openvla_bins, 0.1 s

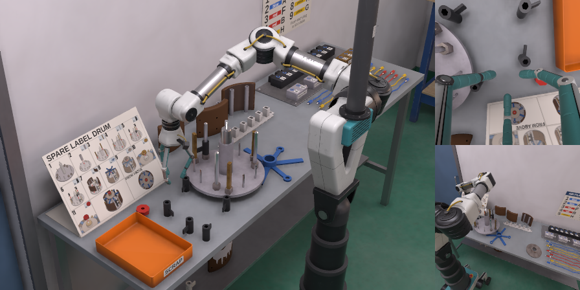R -154 108 2216, -1 83 55, -99 8 -13, 48, tips 0 -30 199, 26 16 200, -26 15 199. Base. Camera 1463, 1 -83 -56

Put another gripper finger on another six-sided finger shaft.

123 142 126 128 131 130 69 128 128 128 128 128 128 128 128 128 128 128 128
